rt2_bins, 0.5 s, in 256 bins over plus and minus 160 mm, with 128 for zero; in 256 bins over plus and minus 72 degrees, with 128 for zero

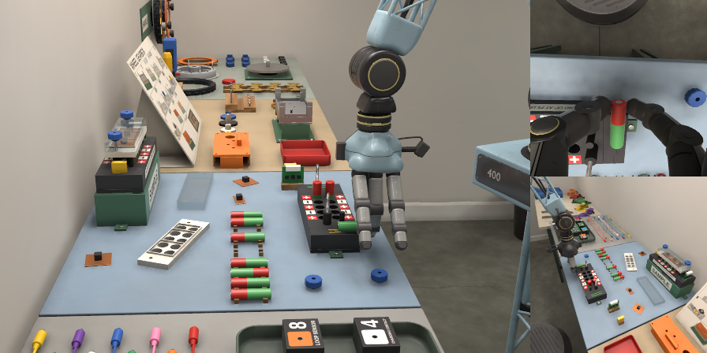R 433 -84 56, 2 5 -100, 35 94 6, 15, tips 0 -21 176, 30 120 161, 0 18 178, -30 124 157. Camera 1043 862 558, -37 -86 -35, -92 39 0

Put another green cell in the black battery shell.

0 128 128 135 128 128 128 236 128 126 127 128 124 131 128 129 128 128 122 133
